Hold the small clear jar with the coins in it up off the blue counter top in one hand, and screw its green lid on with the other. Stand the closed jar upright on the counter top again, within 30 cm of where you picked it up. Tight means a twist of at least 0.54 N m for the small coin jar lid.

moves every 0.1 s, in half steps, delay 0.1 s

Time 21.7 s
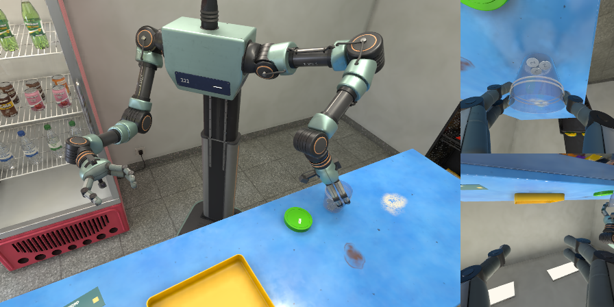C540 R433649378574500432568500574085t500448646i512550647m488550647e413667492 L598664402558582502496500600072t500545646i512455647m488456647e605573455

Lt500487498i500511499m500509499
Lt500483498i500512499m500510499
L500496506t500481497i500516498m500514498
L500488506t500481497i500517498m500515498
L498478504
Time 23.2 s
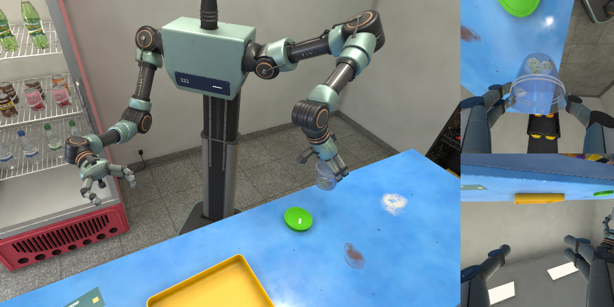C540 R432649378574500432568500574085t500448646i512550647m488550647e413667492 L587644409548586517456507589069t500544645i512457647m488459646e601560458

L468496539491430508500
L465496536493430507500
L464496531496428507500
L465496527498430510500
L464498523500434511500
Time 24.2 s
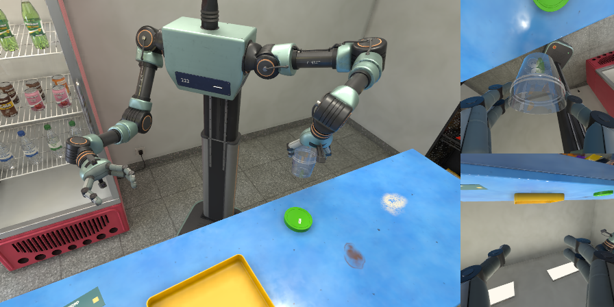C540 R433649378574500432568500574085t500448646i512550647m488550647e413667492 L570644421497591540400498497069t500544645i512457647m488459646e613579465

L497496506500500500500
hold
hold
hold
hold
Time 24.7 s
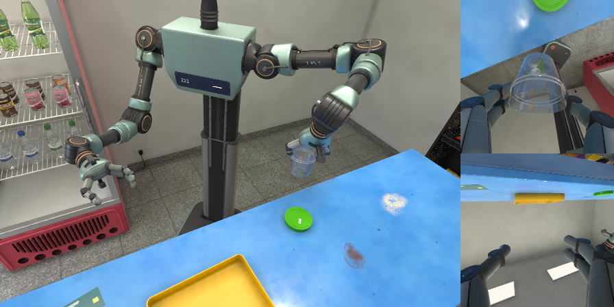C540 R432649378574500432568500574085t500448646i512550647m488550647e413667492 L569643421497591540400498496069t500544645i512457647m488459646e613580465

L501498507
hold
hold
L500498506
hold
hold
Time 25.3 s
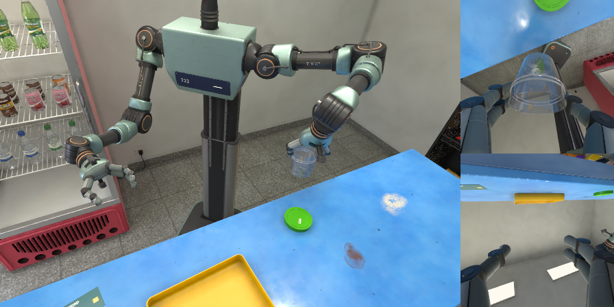C540 R433649378574500432568500574085t500448646i512550647m488550647e413667492 L570644421497591540400498496069t500544645i512457647m488459646e613581465

hold
L497498506500496500500
L490500507500490503500
L484500507500484506500
L477500505500480508500
L470502503500476508500e508568503
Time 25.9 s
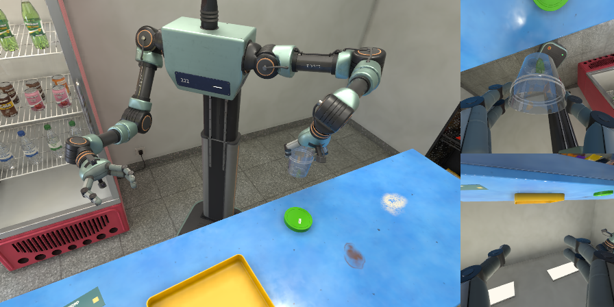C540 R432649378574500432568500574085t500448646i512550647m488550647e413667492 L567644421491591540401495487069t500544645i512457647m488459646e615586465

L465502503501474510500e507580499
L460500502502474511500e497584491
L460496502504478510500e493580490
L460494502503480509500e486570485
L466496502504484507500e486562485
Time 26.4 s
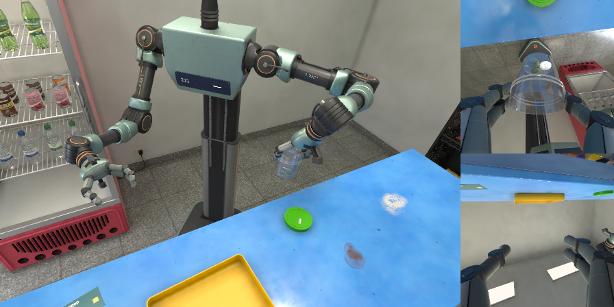C540 R433648378574500432568500574085t500448646i512550647m488550647e413666492 L556644420473589538407487465069t500544645i512457647m488459646e615606464

L473496503503488506500
L484494504
L493496504
hold
hold
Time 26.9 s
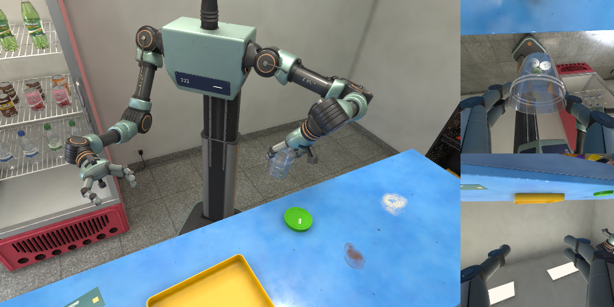C540 R433649378574500432568500574085t500448646i512550647m488550647e413667492 L551644419468587537410484458069t500544645i512457647m488459646e612615462

hold
L497498494503490503500
L491498478503478506500
L482498454505462509500
L471498434510448510500
L456500415512438513500
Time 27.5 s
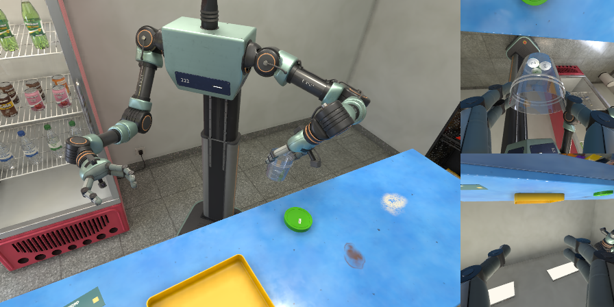C540 R433649378574500432568500574085t500448646i512550647m488550647e413667492 L549644414459585533419482445069t500544645i512457647m488459646e610621460

L445500403514438515500
L434500400512442513500
L425500406511450512500
L417498414508458509500
L411498419507466507500
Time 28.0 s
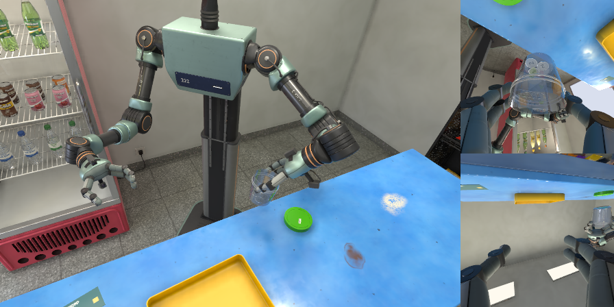C540 R433649378573500432568500573085t500448646i512550647m488550647e413667492 L534644387436575515461485409069t500544645i512457647m488459646e589639446

L405496427505474506500
L396496436504480504500
L390496447504486502500
L384494455503494500500
L379492468503500497500
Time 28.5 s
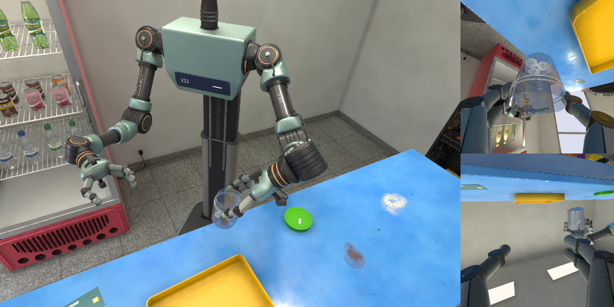C540 R433649378574500432568500574085t500448646i512550647m488550647e413667492 L508644367430571505482490402069t500544645i512457647m488459646e560643432

L375488480503502497500
L371484494503504494500
R500498503 L375482504503506492500
R507496496 L376478514503504489500
R519496485500500503500 L378476519503502486500
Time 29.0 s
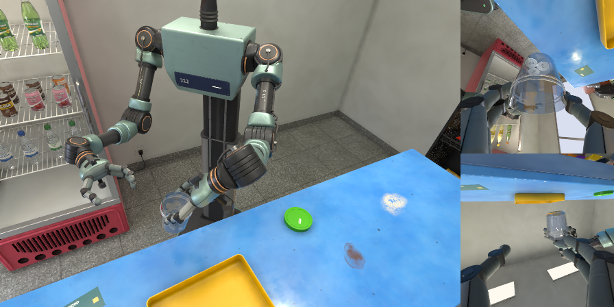C540 R432649378574500432568500574085t500448646i512550647m488550647e413667492 L474642362433573511479495402069t500544645i512457647m488459646e530634425

R534496471500500506500 L387478523502500484500
R544494462500500506500 L401478526500500486500
R548496458 L431482523499498490500
R547498459 L460488516499498493500
R548500461499500501500 L483494511
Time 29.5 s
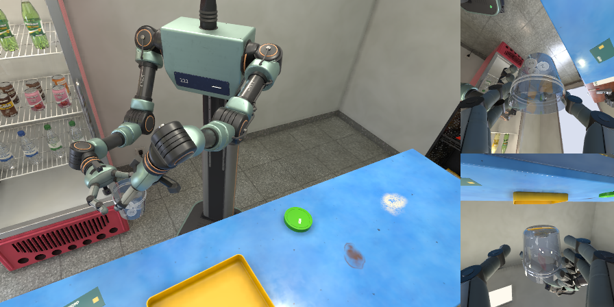C540 R441648370574502432568502574085t500448646i512550647m488550647e420663485 L446637367443581513478500402069t500544645i512457647m488459646e509622427

R546498465 L497496506
R535500476
R520498487
R507498496
hold
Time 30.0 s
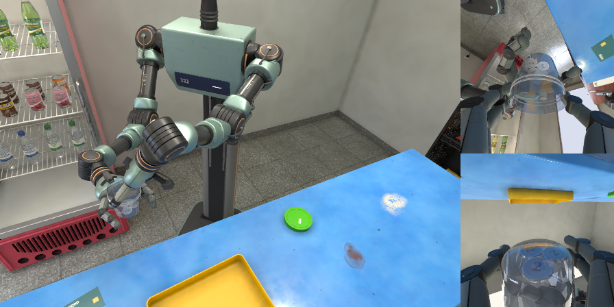C540 R451649361574502432568503574085t500448646i512550647m488550647e425658478 L444636367444582512478500402069t500544645i512457647m488459646e507620427

hold
R501496504
hold
hold
L503498503
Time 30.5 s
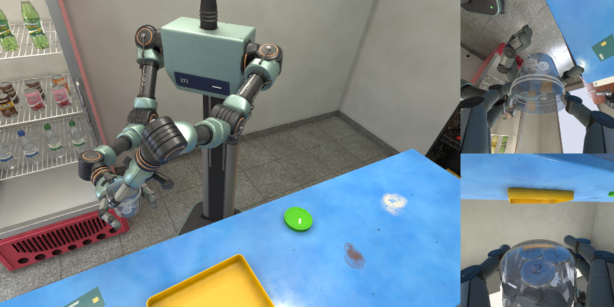C540 R451649361574502432568503574085t500448646i512550647m488550647e426658478 L444636368444582512478500402069t500544645i512457647m488459646e507620427

R503498503 L503498503
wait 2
R501496504
hold
Rt500510500i500492500m500492500
Rt500513500i500488500m500488500
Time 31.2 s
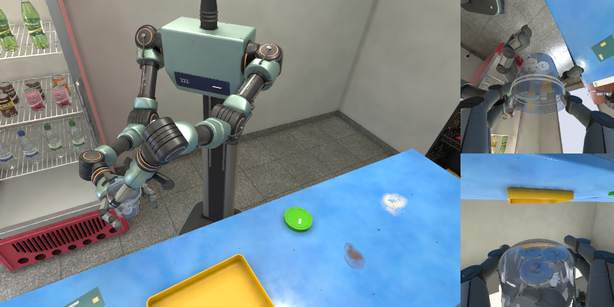C540 R451649361574502432568503574085t500448646i512550647m488550647e426658478 L444636367444582512478500402069t500544645i512457647m488459646e507620427

Rt500512500i500488500m500488500
Ri500488500m500488500
Rt500503500i500488500m500488500
Rt500509500i500488500m500488500
Rt500511500i500488500m500488500
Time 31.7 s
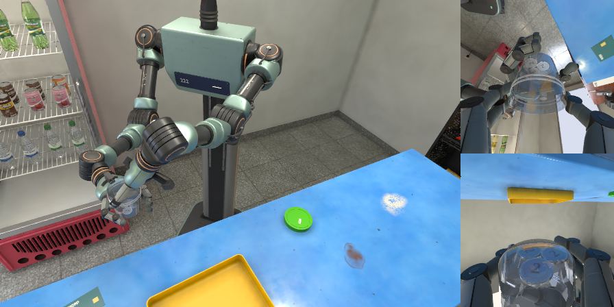C540 R451649361574502432568503574054t500461646i512533647m488533647e426658478 L444636367444582512478500402069t500544645i512457647m488459646e507620427

Rt500512500i500488500m500488500
Rt500513500i500488500m500488500
Rt500513500i500495500m500495500
Rt500500499i500495500m500500499
Rt500506498i500497499m500495499
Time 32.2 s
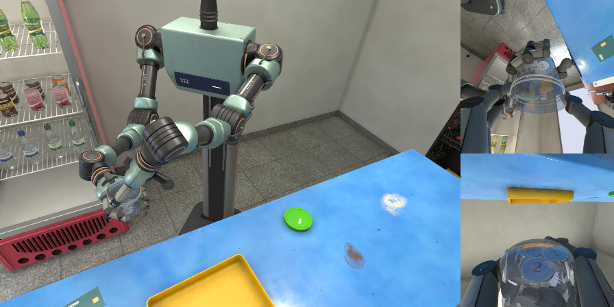C540 R451649361573502432568503574028t500475647i512519647m488521647e426658478 L444636367444582512479500402069t500544645i512457647m488459646e507620427

Rt500515494i500490496m500486496
Rt500524490i500485493m500481493
Rt500525490i500485494m500481493
Ri500489496
Rt500522491i500492498m500486496
hold
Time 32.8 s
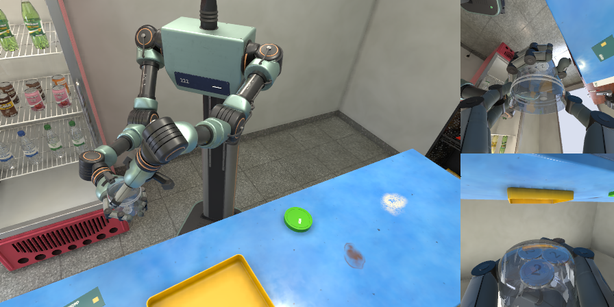C540 R451649361574502432568503574018t500479644i512512643m488515644e426658478 L444636367444582513478500402069t500544645i512457647m488459646e507620427

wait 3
R498498504
hold
hold
L503496503t500486499i500513498m500510499
Lt500495500i500504500m500503500
L503494503t500501500i500499500m500499500
L503492503t500502500i500498500m500498500
L507488502t500503500i500497500m500497500
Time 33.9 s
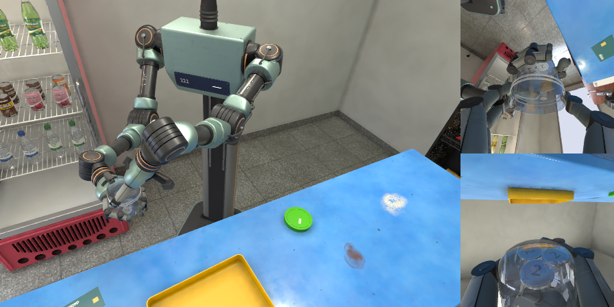C540 R451649361574502432568503574018t500479644i512512643m488515644e426658478 L444636367444582513478500402071t500545645i512455647m488458646e507620427

L514482500t500504500i500496500m500496500
L528472495501496504500t500511500i500489500m500486500
L546470490503490509500t500514500i500487500m500481499
L573482484504482513500m500485500
L595502485505474517500t500506500m500494500
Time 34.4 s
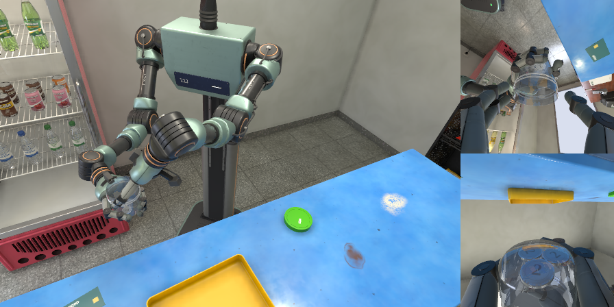C540 R451649361574502432568503574017t500479644i512512643m488515644e426658478 L450631365441580511482500402093t500556646i512446647m488445647e511620425

L616516490507468516500
L626522500507468510500m500502500
R503498503501498501500 L627522510507468504500
R504500502503496503500 L625520517507468499500
R507504499504494507500t500522491i500492498m500487497 L625518523507470493500
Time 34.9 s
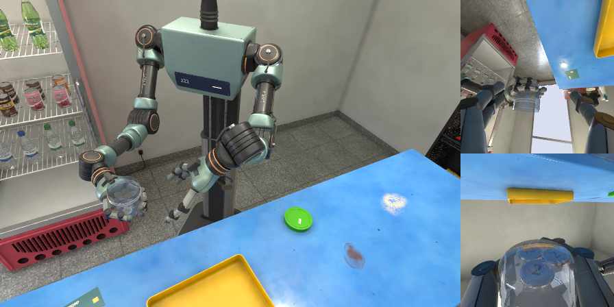C540 R451649361574503433567503574017t500479644i512512643m488515644e425658478 L480635363432573497510505401104t500561646i512440647m488440647e535640427

R510508496505492511500 L625518525509470489500
R514510495508490514500 L625518528510470485500
R516512496509486516500 L621518530511472482500
R516514496511484517500 L623520532512470478500
R513512499512484519500 L621522535514470476500
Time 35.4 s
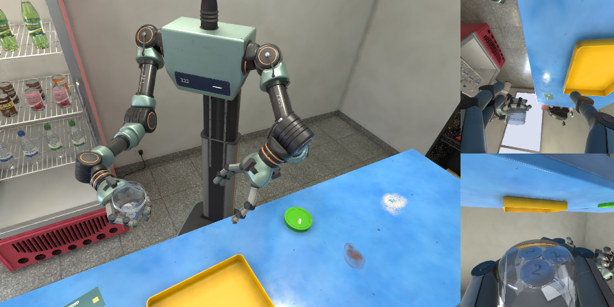C540 R455652359579515440560505580018t500479644i512512644m488516644e424652472 L514640369443581484538509408104t500562646i512440647m488440647e565645435

R511510503512486519500 L615526535515470475500
R510510505512486516500 L612532535516470474500
R505508506509488513500 L609542535517470471500
R504504507508490512500 L602552533518472472500
R501504507505492509500 L591558530518474475500
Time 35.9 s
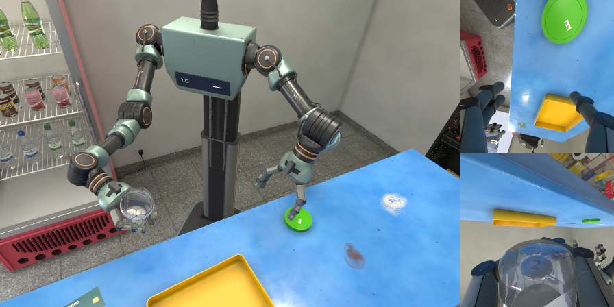C540 R458656359582532453548505588018t500479644i512512644m488516644e423643465 L546649378469594484565509424104t500562646i512440647m488440647e592639448

R500500506503496506500 L575558528516478476500
L553546522512484483500
L532530517507490490500
L515512510503496494500
hold
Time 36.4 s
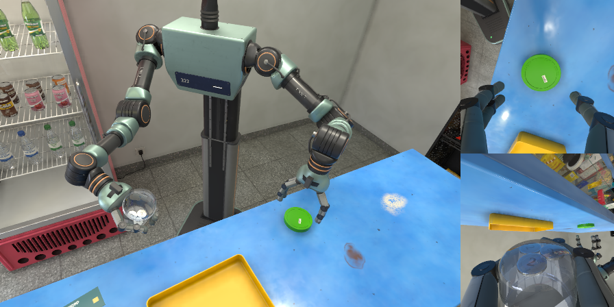C540 R459657359582538457544504589018t500479644i512512644m488516644e423640464 L564663383487599492579505438104t500562646i512440647m488440647e601635456

hold
hold
hold
hold
L497496506
hold
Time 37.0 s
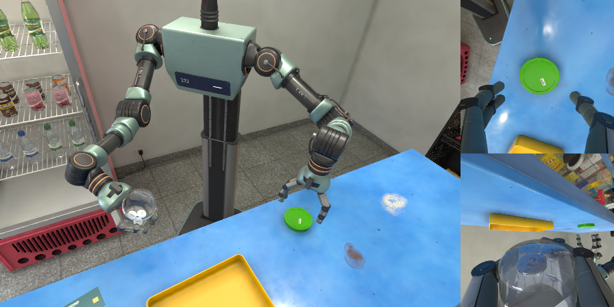C540 R459657359582537457545504589018t500479644i512512644m488516644e423640464 L565664384488599493579505439104t500562646i512440647m488440647e601635456

hold
L498498504
Rt500523490i500493498
L498500504t500499500i500501500m500501500
L500508506502500496500i500501500
L503520506503500492500i500501500
L503536506505500490500i500499500
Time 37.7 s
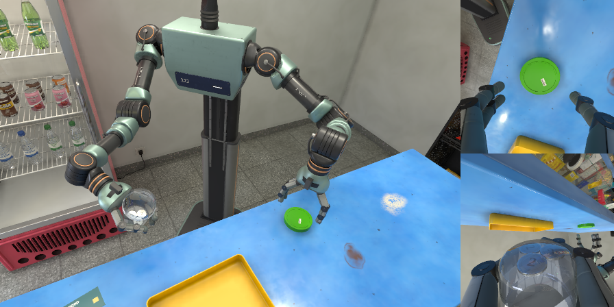C540 R459657359582537457545504589018t500479644i512512644m488516644e423640464 L565665384489599493579504439103t500561646i512441647m488440647e600636456

L504548507506500489500
L504546507505500490500
L501540507
L500524506500498497500
L500510506
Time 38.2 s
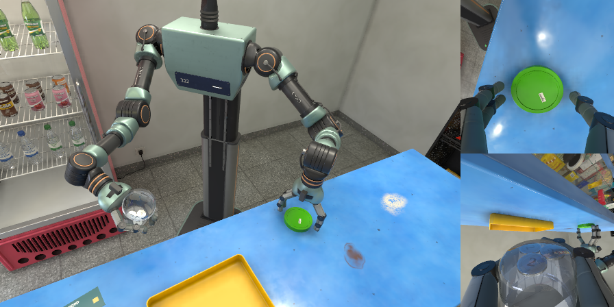C540 R458657359582537457545504589018t500479644i512512644m488516644e423640464 L566676385497600497579501439103t500561646i512440647m488441647e595644457

hold
L498498504
Li500501500
hold
Lt500496500i500504500m500504500
Lt500488500i500512500m500512500
Li500512500m500512500
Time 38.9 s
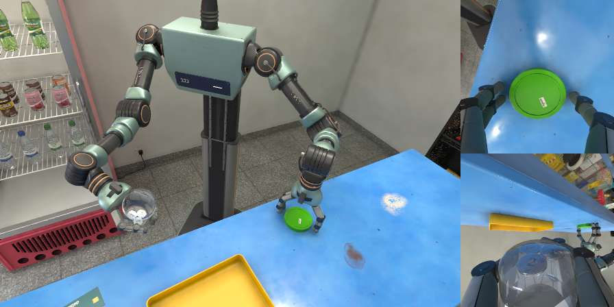C540 R459657359582537457545504589018t500479644i512512644m488516644e423640464 L566678385498600497579500439100t500559646i512441647m488442647e594645457

Lt500491500i500512500m500512500
Lt500495500i500512500m500512500
Lt500506500i500501500m500501500
Lt500496500i500506500m500506500
Lt500483500i500512500m500512500
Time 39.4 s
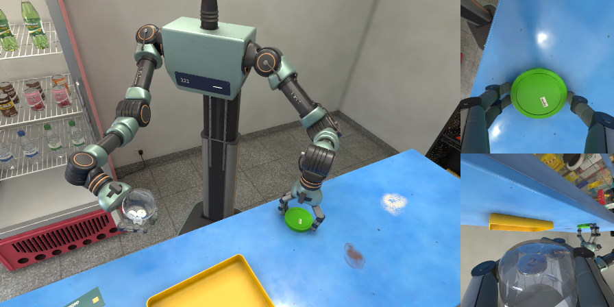C540 R458657359582537457545504589018t500479644i512512644m488516644e423640464 L566678385498600497579500439084t500554646i512452646m488453647e594645457

L500498503t500473499i500517500m500518499
L500488503
L499474501499500501500t500472496i500523498m500524497
L497450500497500506500
L492428497494498511500
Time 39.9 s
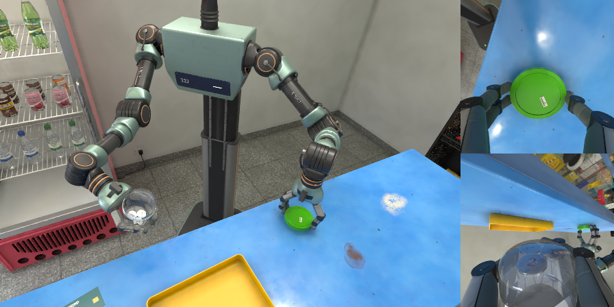C540 R459657359582537457545504589018t500479644i512512644m488516644e423640464 L566674384497600497579501439079t500550646i512453647m488454647e595644456

L479416489491492517500
L462408480489486524500
L446404468489480532500
L436406461490476536500
L428408458492474538500
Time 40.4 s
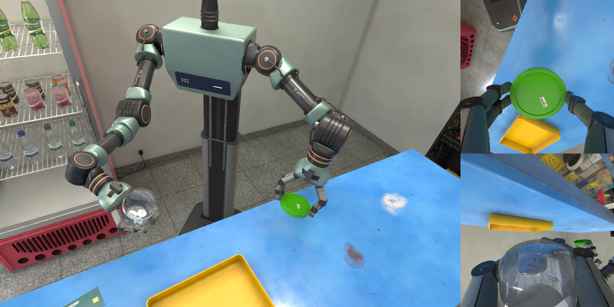C540 R459657360582537457545504589018t500479644i512512644m488516644e423640464 L557651378477596487585513449079t500550645i512453647m488454647e596636451

L424414456496472537500
L418424453502470537500
L411436452507468540500
Ri500493499m500486496 L403456449516466537500
L396472447523466533500
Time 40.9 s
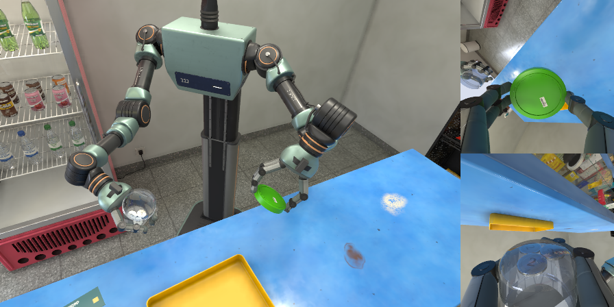C540 R459657359582538457545504589018t500479644i512512644m488516644e423640464 L534631364450584478586545474079t500550645i512453647m488454647e580635436

L389486448530466526500
L384496449536466521500
L381502455542466513500
L382504462544466506500
L388504476544466497500
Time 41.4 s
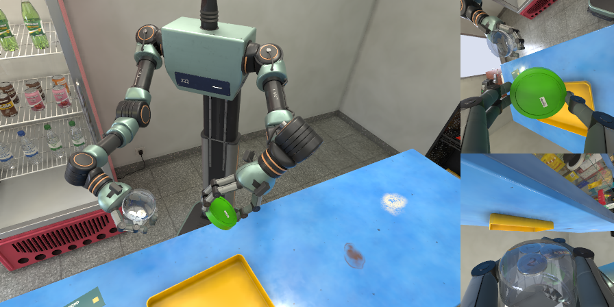C540 R458657359582538457545504589018t500479644i512513645m488516644e423640464 L504629349440579487576562519079t500550645i512453647m488454647e550631423

L396504488544468489500
L407500503540472482500
L413498513535474479500
L429498520528476477500
L441498525523478478500
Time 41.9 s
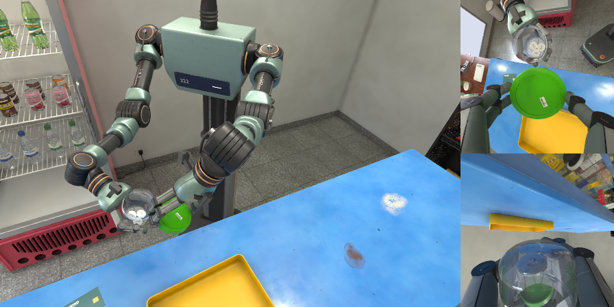C540 R458657359582537457545504589018t500479644i512513645m488516644e423640464 L478631348452588504572537559079t500550645i512453647m488454647e525610419

L457498524516484482500
L475498520509490489500
L490498515503494494500
hold
hold
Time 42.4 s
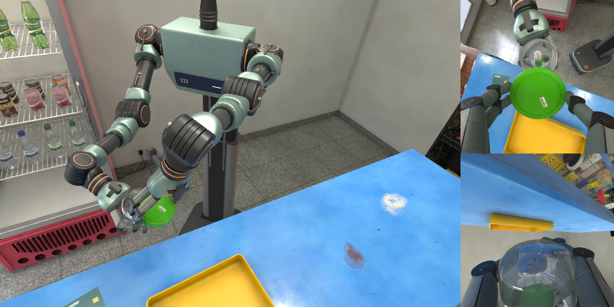C540 R458657360582537457545504589018t500479644i512513645m488516644e423640464 L469631351462592509568521570079t500550645i512453647m488454647e516593420

L504500510500500500500
hold
hold
hold
Ri500491498m500487497
L501498510
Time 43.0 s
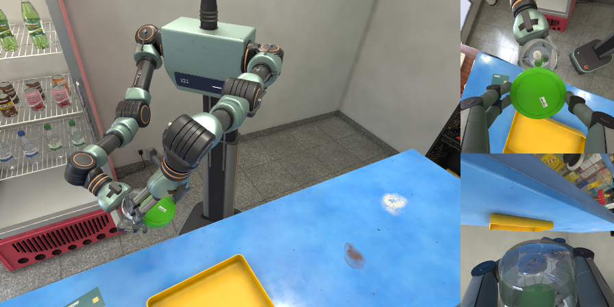C540 R458657359582537457545504589018t500479644i512513645m488516644e423640464 L469631351462592509568521570079t500550645i512453647m488454647e516594420

R504498504 L495498515501500499500
R504496504499498499500 L485498522502500496500
L472498534500502494500
R500496506499500499500 L463502543499502493500
L463506543502500493500
R501496504499500499500 L468508536502500496500
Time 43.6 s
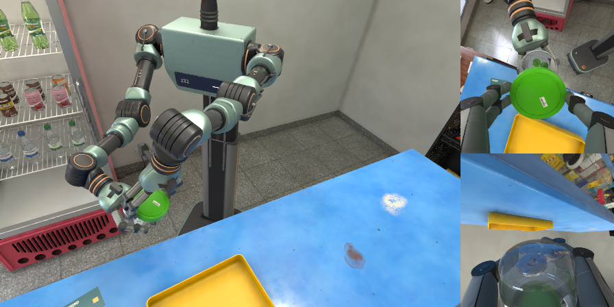C540 R459657359583536458544504590018t500479644i512513645m488516644e423640464 L464631356466593510570518569079t500550645i512453647m488454647e512599422

R501496504 L479510528500500497500
L488512519
L494508514
L497504508
hold
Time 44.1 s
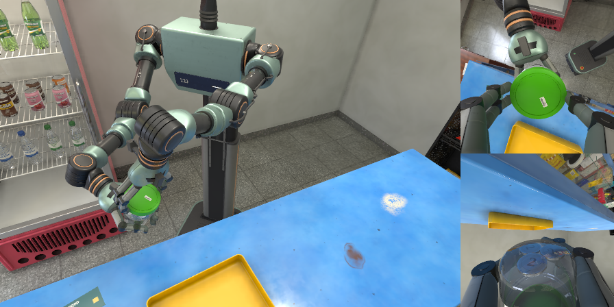C540 R459657359583536457544505590018t500479644i512513645m488516644e423640464 L458634361468594510570516570079t500550645i512453647m488454647e508606424

hold
hold
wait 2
L505500509
hold
hold
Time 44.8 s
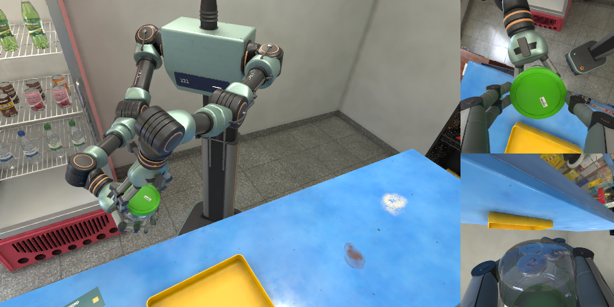C540 R459657359583536457544504590018t500479644i512513645m488516644e423640464 L458634361468594511570516570079t500550645i512453647m488454647e508606424

hold
Ri500490496 L501498504
L498500504
L497504503
Ri500492498 L496506504
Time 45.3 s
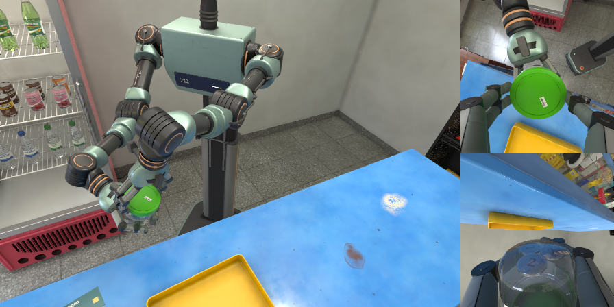C540 R459657359583536457544504590018t500479644i512512644m488516644e423640464 L458635361468594511570516570079t500550645i512453647m488454647e508607424

L497508506
L498506507
L501504507
L501502507
hold
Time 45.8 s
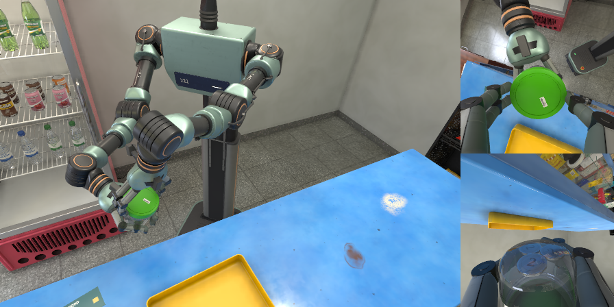C540 R459657359583536457544504590018t500479644i512512644m488516644e423640464 L457637361468594511570516570079t500550645i512453647m488454647e507607424

L500500506
L500502506
hold
L501502507
hold
